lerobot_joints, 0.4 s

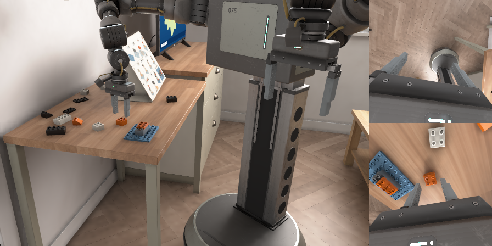R joints 99 53 -123 123 -65 -9 -36, 405 -355 51, 0 0 -100, 22 -98 0, 50. L joints -37 136 44 114 -72 30 150, 459 371 307, 0 0 -100, 0 -100 0, 110. Torso joints 679. Base. Camera 1037 659 516, -64 -66 -40, -73 69 2
{"right_j1.pos": 99.1, "right_j2.pos": 53.0, "right_j3.pos": -123.2, "right_j4.pos": 123.2, "right_j5.pos": -65.0, "right_j6.pos": -9.3, "right_j7.pos": -36.1, "right_grip.pos": 45, "left_j1.pos": -36.8, "left_j2.pos": 135.6, "left_j3.pos": 44.0, "left_j4.pos": 114.2, "left_j5.pos": -71.6, "left_j6.pos": 30.3, "left_j7.pos": 149.8, "left_grip.pos": 100, "t1.pos": 679.5, "forward.pos": 0.0, "left.pos": 0.0, "turn_left.pos": 0.0}

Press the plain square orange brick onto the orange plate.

{"right_j1.pos": 98.2, "right_j2.pos": 52.9, "right_j3.pos": -123.3, "right_j4.pos": 122.6, "right_j5.pos": -64.4, "right_j6.pos": -9.9, "right_j7.pos": -36.7, "right_grip.pos": 45, "left_j1.pos": -36.8, "left_j2.pos": 135.7, "left_j3.pos": 44.0, "left_j4.pos": 114.2, "left_j5.pos": -71.6, "left_j6.pos": 30.3, "left_j7.pos": 149.8, "left_grip.pos": 100, "t1.pos": 679.4, "forward.pos": 0.0, "left.pos": 0.0, "turn_left.pos": 0.0}
